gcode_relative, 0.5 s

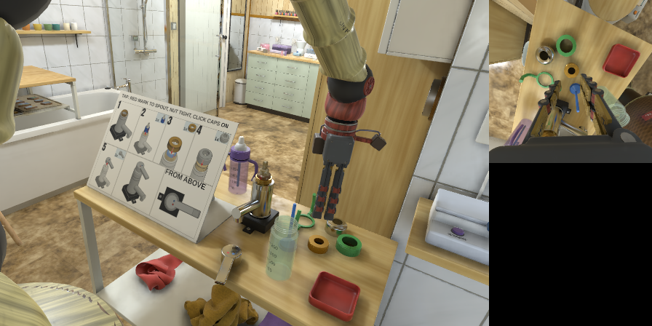R 648 121 122, 1 0 -100, -66 -75 -1, 43. Camera 141 -274 503, 52 74 -43, 84 -54 8

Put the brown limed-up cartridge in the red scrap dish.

G91 G1 X-33.5 Y73.6 Z71.2 A0.2 B0.1 C-3.2 S39.6
